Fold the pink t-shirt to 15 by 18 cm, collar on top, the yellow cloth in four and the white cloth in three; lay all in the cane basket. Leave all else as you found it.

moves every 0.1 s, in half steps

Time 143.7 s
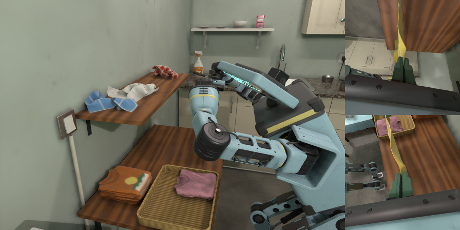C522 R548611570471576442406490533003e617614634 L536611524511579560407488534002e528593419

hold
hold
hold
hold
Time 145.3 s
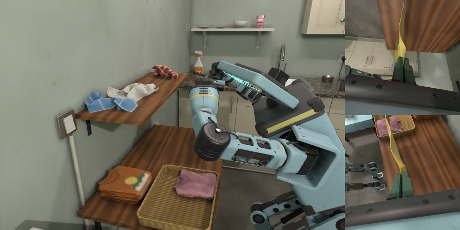C522 R548611570471576442406490533003e617614634 L536611524511579560407488534002e528593419

hold
hold
hold
hold
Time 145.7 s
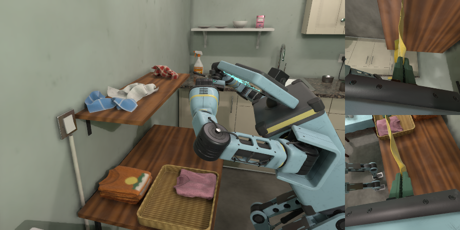C522 R548611570471576442406490533003e617614634 L536611524511579560407488534002e528593419

hold
hold
hold
hold
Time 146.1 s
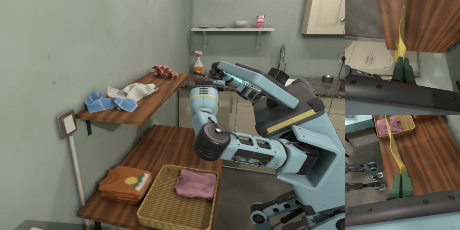C522 R548611570471576442406490533003e617614634 L536611524511579560407488534002e528593419

hold
hold
hold
hold
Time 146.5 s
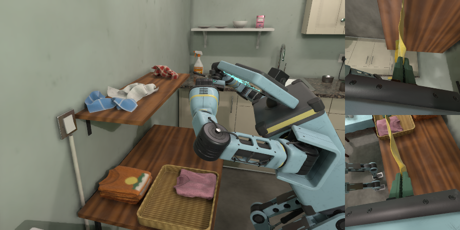C522 R548611570471576442406490533003e617614634 L536611524511579560407488534002e528593419

hold
hold
hold
R495500503501500502500 L496500501501500502500
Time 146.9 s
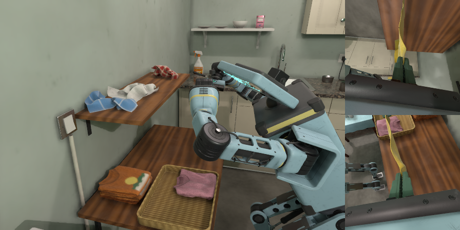C522 R548611570471576442406489533003e617614634 L536611524511579560407488534002e528593419

R488500505501502504500 L489500503502500507500
R477502506502506507500 L477502506500498513500
R466504509505510512500 L468502509501498519500
R459504511506512514500 L461506512501498525500
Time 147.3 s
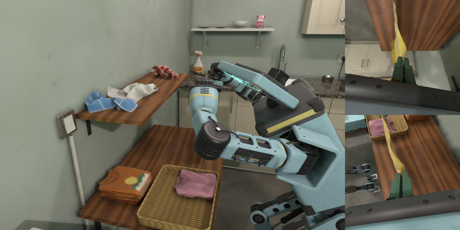C522 R542612572463575446409482538003e616614634 L530611525501579561408477533002e529593419

R457506512506512514500 L455508510502498528500
R452508513506512514500 L453510511502498528500
R452512513506512514500 L453512511503496526500
R450516513506512514500 L450516513503496524500
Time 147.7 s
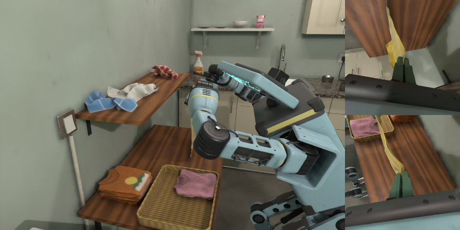C522 R532614575451574453415471544003e614616633 L520614528484577562414458530002e528593420

R449518512506510514500e490504497 L450520513502498521500e498506501
R454522509507510512500 L453522511502498521500e498506499
R464526508505510510500 L462526508502498521500e498508499
R480534505504506507500 L480534505502498513500e497514495
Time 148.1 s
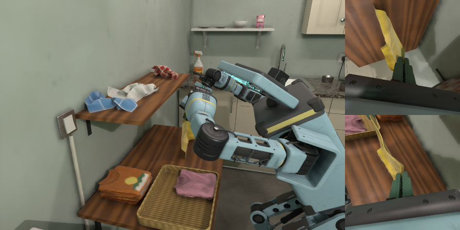C522 R523619577442571461421462548003e613617633 L511619530472573563421445529002e528594421

R493540502501502502500 L494540500
R500542500501500498500 L502542499500500500500
R505544497499498496500 L507544498499500496500
R513540498499496496500 L513540498498500493500
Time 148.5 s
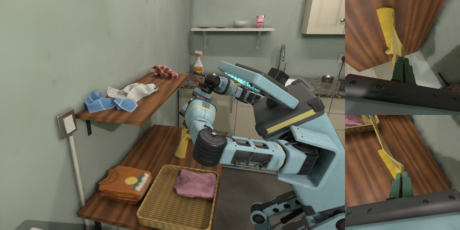C522 R523629577443572460420463548003e615621633 L512629530473573563421446528002e527599419

R522534496502496494500 L522534496496500491500
R533528493502496494500 L531528492497500489500
R540526491502496494500 L541526489497500489500
R547524489502496494500 L547524489497500489500e501502490
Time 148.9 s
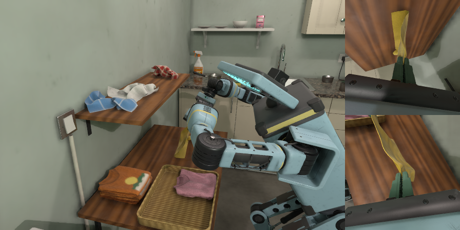C522 R531635575447575460417466545003e620622635 L519635528479576561417453529002e527602419

R550524487500496494500 L549524489496500491500e501498490
R545524488500496494500 L545522488498500491500
R540524491502496494500 L543524489498500491500e499520498
R538524490502496494500 L540526493498502493500e491574510
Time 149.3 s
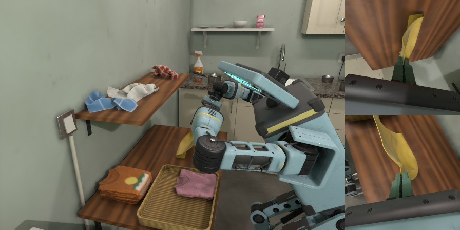C522 R541640572452577459415469542003e627621636 L529640526484578560414459530002e527604417

R538524492500496494500 L538524492498502493500e491618518
R536524492500496494500 L536524492498500493500e499628527
R538526492499496496500 L536524492499500496500e508620531
R540526491499496496500 L540524493499500496500e515608534
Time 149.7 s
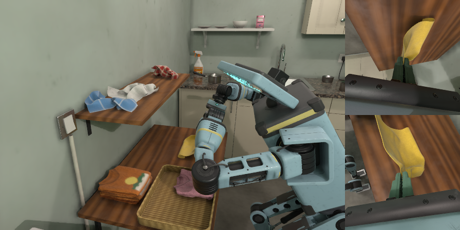C522 R549646570456579457413473540003e634621637 L537645524488580559412463531002e526629422

R540524491500496494500 L540524491498500493500e520596533
R536522492500496494500 L536522492e523580530
R531522492 L529522492499498496500e522566525
R523514494499498498500 L523516494e519546520
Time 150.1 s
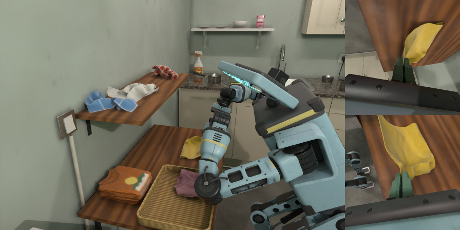C522 R556650568459580456411476539003e640620637 L544650522490581558411467531002e531648428

R514508496 L516510496499500498500e513528514
R506504500501498498500 L506504500e506512508
R500504500
hold
L496502499500500500500
